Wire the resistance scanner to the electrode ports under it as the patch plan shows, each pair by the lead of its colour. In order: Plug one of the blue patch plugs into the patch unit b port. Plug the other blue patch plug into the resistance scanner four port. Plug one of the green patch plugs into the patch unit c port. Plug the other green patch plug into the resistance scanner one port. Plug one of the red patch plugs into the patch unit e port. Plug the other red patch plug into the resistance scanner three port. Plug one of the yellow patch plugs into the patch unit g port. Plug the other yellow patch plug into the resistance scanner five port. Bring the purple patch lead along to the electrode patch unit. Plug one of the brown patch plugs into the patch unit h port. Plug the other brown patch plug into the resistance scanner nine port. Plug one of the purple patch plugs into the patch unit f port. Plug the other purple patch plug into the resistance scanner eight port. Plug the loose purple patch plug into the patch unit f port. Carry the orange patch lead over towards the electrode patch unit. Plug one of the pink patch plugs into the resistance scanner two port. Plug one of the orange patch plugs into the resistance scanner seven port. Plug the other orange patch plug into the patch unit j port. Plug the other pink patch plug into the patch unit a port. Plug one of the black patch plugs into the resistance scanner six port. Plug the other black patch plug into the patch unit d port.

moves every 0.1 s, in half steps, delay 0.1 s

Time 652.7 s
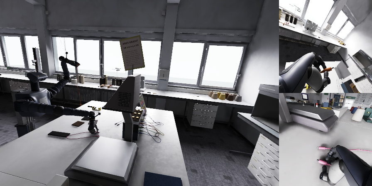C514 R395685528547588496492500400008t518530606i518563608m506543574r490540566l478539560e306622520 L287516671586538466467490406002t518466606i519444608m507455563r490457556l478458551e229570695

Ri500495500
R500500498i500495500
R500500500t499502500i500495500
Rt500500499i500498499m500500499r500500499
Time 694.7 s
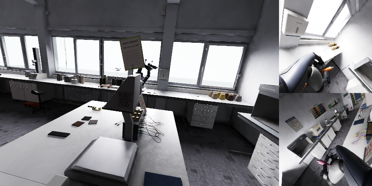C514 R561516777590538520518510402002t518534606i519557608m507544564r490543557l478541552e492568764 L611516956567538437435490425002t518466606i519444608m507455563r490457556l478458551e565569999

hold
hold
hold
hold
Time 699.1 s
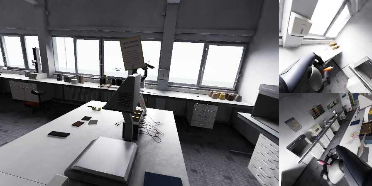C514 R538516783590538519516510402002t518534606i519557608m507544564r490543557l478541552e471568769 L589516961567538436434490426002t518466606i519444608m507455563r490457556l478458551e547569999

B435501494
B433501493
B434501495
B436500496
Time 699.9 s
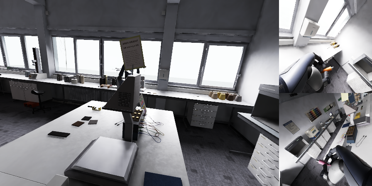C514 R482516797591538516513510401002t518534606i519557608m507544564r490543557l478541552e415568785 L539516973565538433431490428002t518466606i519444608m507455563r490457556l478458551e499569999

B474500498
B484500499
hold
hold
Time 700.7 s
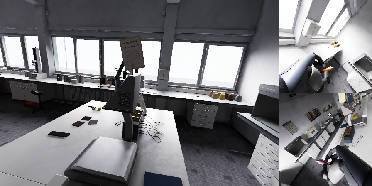C514 R473517799591538515512510401002t518534606i519557608m507544564r490543557l478541552e402568789 L532516975564538433431490428002t518466606i519444608m507455563r490457556l478458551e488570999

hold
hold
hold
hold
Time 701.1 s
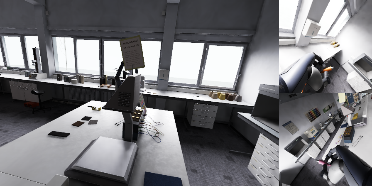C514 R472516799591538515512510401002t518534606i519557608m507544564r490543557l478541552e402568789 L531516975564538433431490428002t518466606i519444608m507455563r490457556l478458551e488569999

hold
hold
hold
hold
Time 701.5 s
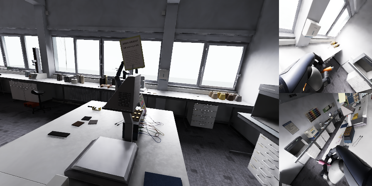C514 R472516799591538515513510401002t518534606i519557608m507544564r490543557l478541552e402568789 L531516975564538433431490428002t518466606i519444608m507455563r490457556l478458551e488569999

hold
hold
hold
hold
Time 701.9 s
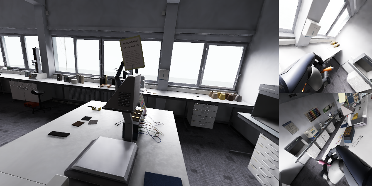C514 R472516799591538515513510401002t518534606i519557608m507544564r490543557l478541552e402568789 L531516975564538433431490428002t518466606i519444608m507455563r490457556l478458551e488569999

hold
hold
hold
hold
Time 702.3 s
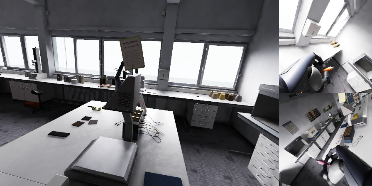C514 R472516799591538515512510401002t518534606i519557608m507544564r490543557l478541552e402568789 L531516975564538433431490428002t518466606i519444608m507455563r490457556l478458551e488569999

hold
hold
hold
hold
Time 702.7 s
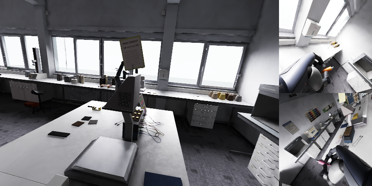C514 R472516799591538515512510401002t518534606i519557608m507544564r490543557l478541552e402568789 L531516975564538433431490428002t518466606i519444608m507455563r490457556l478458551e488569999

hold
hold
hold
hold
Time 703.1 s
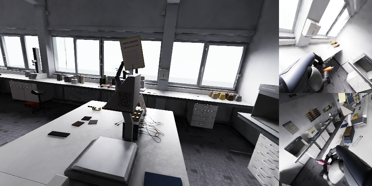C514 R472516799591538515513510401002t518534606i519557608m507544564r490543557l478541552e402568789 L531516975564538433431490428002t518466606i519444608m507455563r490457556l478458551e488569999

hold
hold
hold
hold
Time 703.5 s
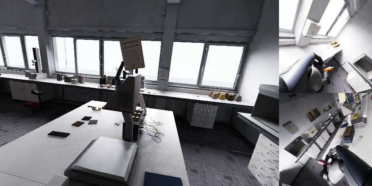C514 R472516799591538515513510401002t518534606i519557608m507544564r490543557l478541552e402568789 L531516975564538433431490428002t518466606i519444608m507455563r490457556l478458551e488569999

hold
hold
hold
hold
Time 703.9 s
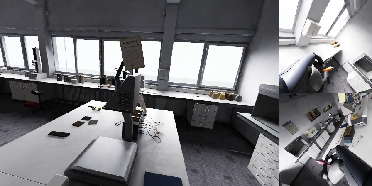C514 R472516799591538515513510401002t518534606i519557608m507544564r490543557l478541552e402568789 L531516975564538433431490428002t518466606i519444608m507455563r490457556l478458551e488569999

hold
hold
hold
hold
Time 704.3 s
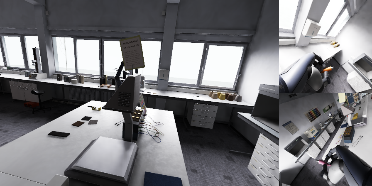C514 R472516799591538515513510401002t518534606i519557608m507544564r490543557l478541552e402568789 L531516975564538433431490428002t518466606i519444608m507455563r490457556l478458551e488569999

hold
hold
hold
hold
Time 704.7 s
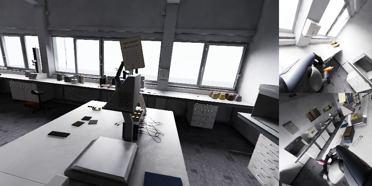C514 R472516799591538515513510401002t518534606i519557608m507544564r490543557l478541552e402568789 L531516975564538433431490428002t518466606i519444608m507455563r490457556l478458551e488569999

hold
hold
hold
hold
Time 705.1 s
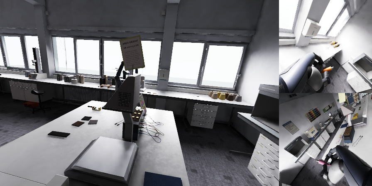C514 R472516799591538515513510401002t518534606i519557608m507544564r490543557l478541552e402568789 L531516975564538433431490428002t518466606i519444608m507455563r490457556l478458551e488569999

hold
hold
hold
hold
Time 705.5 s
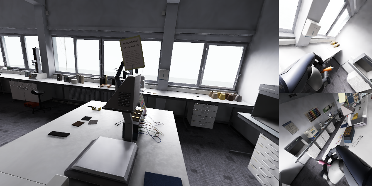C514 R472516799591538515513510401002t518534606i519557608m507544564r490543557l478541552e402568789 L531516975564538433431490428002t518466606i519444608m507455563r490457556l478458551e488569999

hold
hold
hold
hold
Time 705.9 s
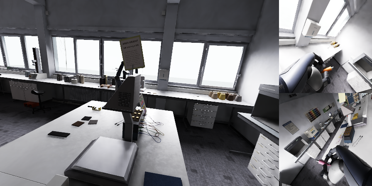C514 R472516799591538515513510401002t518534606i519557608m507544564r490543557l478541552e402568789 L531516975564538433431490428002t518466606i519444608m507455563r490457556l478458551e488569999

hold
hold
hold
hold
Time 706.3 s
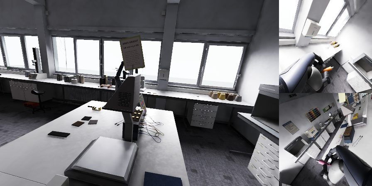C514 R472516799591538515513510401002t518534606i519557608m507544564r490543557l478541552e402568789 L531516975564538433431490428002t518466606i519444608m507455563r490457556l478458551e488569999

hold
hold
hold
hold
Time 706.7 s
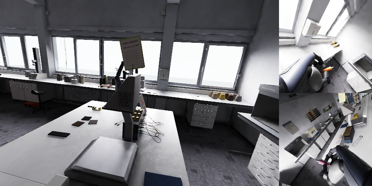C514 R472516799591538515513510401002t518534606i519557608m507544564r490543557l478541552e402568789 L531516975564538433431490428002t518466606i519444608m507455563r490457556l478458551e488569999

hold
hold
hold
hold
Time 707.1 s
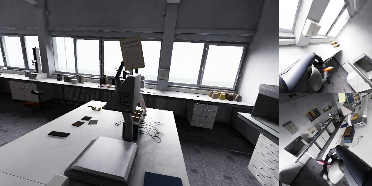C514 R472516799591538515513510401002t518534606i519557608m507544564r490543557l478541552e402568789 L531516975564538433431490428002t518466606i519444608m507455563r490457556l478458551e488569999

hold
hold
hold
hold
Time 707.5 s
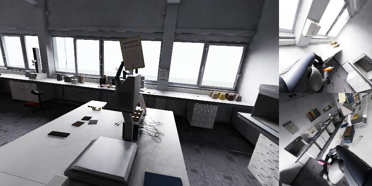C514 R472516799591538515513510401002t518534606i519557608m507544564r490543557l478541552e402568789 L531516975564538433431490428002t518466606i519444608m507455563r490457556l478458551e488569999

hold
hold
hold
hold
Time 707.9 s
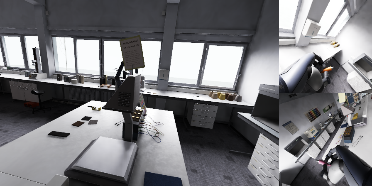C514 R472516799591538515513510401002t518534606i519557608m507544564r490543557l478541552e402568789 L531516975564538433431490428002t518466606i519444608m507455563r490457556l478458551e488569999

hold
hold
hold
B500500503
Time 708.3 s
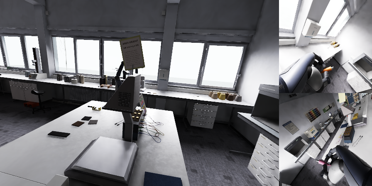C514 R472516799591538515513510401002t518534606i519557608m507544564r490543557l478541552e402568789 L531516975564538433431490428002t518466606i519444608m507455563r490457556l478458551e488569999

B502500513
B504500529
R505500503 L501500504 B505500545
B506500557
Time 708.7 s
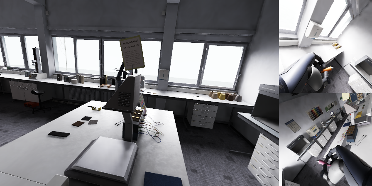C514 R480516802590538521518510402002t518534606i519557608m507544564r490543557l478541552e408568789 L528516981568538437435490424002t518466606i519444608m507455563r490457556l478458551e485569999

B508500565
L499500504 B509501568
B508501566
R500500500 B507500559
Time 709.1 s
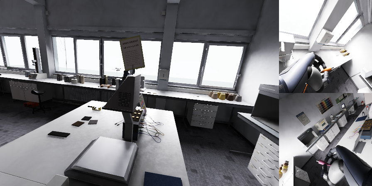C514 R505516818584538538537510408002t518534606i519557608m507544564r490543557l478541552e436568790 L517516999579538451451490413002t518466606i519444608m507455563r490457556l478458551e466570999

B506500547
B504500533
R496500496 B502500517
L500500496 B502500504
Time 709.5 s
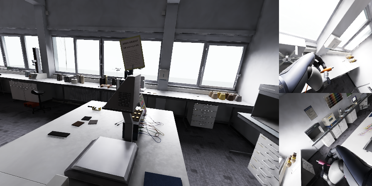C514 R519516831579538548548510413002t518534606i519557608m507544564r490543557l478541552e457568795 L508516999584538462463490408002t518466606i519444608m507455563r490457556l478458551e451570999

L500500494 B504500497
R500500496 B507500495
B510500494
B514500493
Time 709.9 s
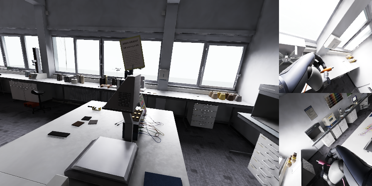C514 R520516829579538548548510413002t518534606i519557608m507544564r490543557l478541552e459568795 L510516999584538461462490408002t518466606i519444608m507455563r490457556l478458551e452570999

B518500492
R502500500 B521500491
B524500489
B527500487
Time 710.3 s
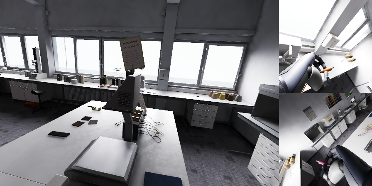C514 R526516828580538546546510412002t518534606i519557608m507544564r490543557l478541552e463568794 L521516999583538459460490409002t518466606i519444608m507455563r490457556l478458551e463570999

B531500486
B534500484
L504500500 B537499483
B540499481
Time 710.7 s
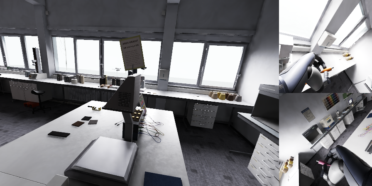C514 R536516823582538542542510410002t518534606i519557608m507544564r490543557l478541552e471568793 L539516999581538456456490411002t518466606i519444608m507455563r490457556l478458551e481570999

B543499482
B545499481
B548499479
R500500500 B551499477
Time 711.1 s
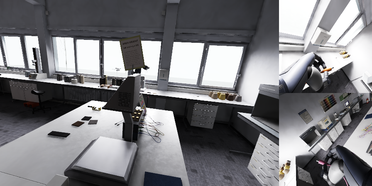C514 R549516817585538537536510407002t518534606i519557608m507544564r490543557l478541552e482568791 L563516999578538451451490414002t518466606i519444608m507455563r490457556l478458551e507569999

B553499476
L504500498 B556499475
B558499474
B560498472
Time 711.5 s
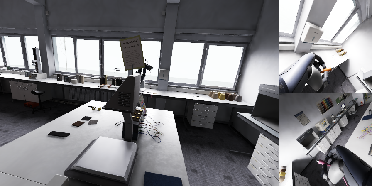C514 R565516808587538531529510405002t518534606i519557608m507544564r490543557l478541552e496568787 L593516992575538445444490417002t518466606i519444608m507455563r490457556l478458551e538569999

B562498471
B565498472
B567498472
B568498470
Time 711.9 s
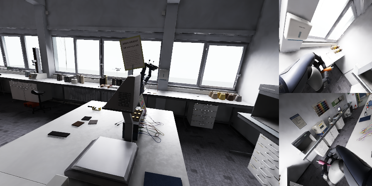C514 R582516796590538523521510403002t518534606i519557608m507544564r490543557l478541552e512568781 L627516976569538439437490423002t518466606i519444608m507455563r490457556l478458551e575569999

Lt501496499 B569498470
B570498469
B572498468
B573498467
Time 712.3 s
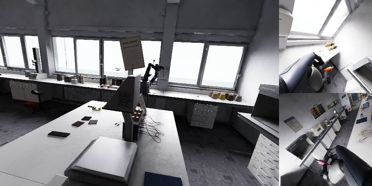C514 R601516781591538514512510401002t518534606i519557608m507544564r490543557l478541552e529568773 L662516956563538432430490429002t518466607i519444608m507455563r490457556l478458551e614569999

B574498467
B575497467
B575497466
B576497467
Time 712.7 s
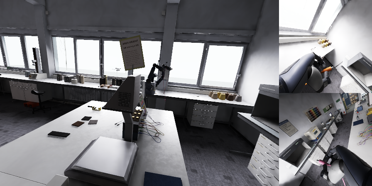C514 R618516763592538505501510400002t518534606i519557608m507544564r490543557l478541552e546568763 L698516931556538426423490437002t518466607i519444608m507455563r490457556l478458551e654569985

B576498468
B576498467
B576497466
B576497465
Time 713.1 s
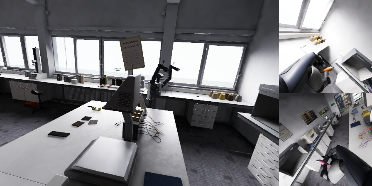C514 R635516743592538495491510401002t518534606i519557608m507544564r490543557l478541552e563568750 L731516902548538421417490445002t518466607i519444608m507455563r490457556l478458551e693569960

B576497467
B576497468
B575498468
R499500498 B574498469
